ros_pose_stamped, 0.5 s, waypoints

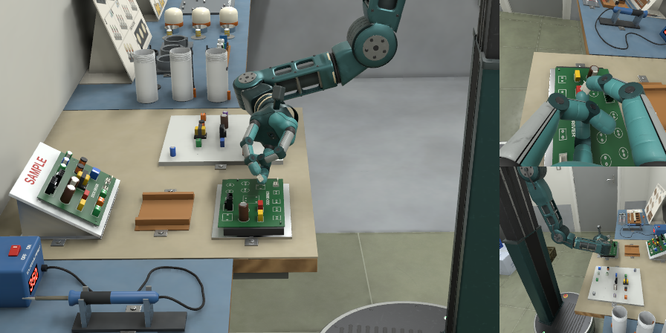R 328 289 75, 4 91 -41, 94 -18 -30, 21, tips 0 28 107, 12 7 152, -12 7 152. Base. Camera 115 1656 749, 15 -89 -43, -99 -16 -2
pose: {position: {x: 0.3277, y: 0.2893, z: 0.0749}, orientation: {x: -0.696, y: -0.472, z: -0.324, w: 0.435}}
gripper: {position: 0.0211}
thumb: {thumb_x: 0.0000, thumb_y: 0.0284, thumb_z: 0.1072}
index: {index_x: 0.0121, index_y: 0.0070, index_z: 0.1519}
middle: {middle_x: -0.0123, middle_y: 0.0071, middle_z: 0.1520}
base: {forward: 0.0000, left: 0.0000, turn_left: 0.000}

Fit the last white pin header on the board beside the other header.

pose: {position: {x: 0.3256, y: 0.2802, z: 0.0747}, orientation: {x: -0.443, y: -0.741, z: -0.446, w: 0.237}}
gripper: {position: 0.0193}
index: {index_x: 0.0105, index_y: 0.0062, index_z: 0.1513}
middle: {middle_x: -0.0107, middle_y: 0.0063, middle_z: 0.1514}
